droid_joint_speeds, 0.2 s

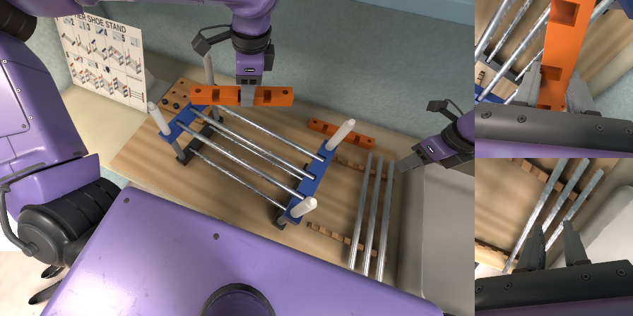R joints 151 57 21 111 90 83 -29, 460 -342 174, 0 0 -100, 59 -81 0, 27. L joints 138 36 63 109 -23 -100 21, 428 113 300, 1 0 -100, 95 32 0, 36. Torso joints 738. Base. Head 20 64. Camera 108 21 633, 41 15 -90, 34 -94 0

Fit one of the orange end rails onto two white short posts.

[0.01, 0.00, 0.00, 0.01, 0.00, 0.00, 0.00, 0.71, 0.44, 0.24, -0.25, 0.07, 0.26, -0.19, 0.55, 0.73, 0.000, 0.000, 0.000, 0.00, 0.00, 0.00]
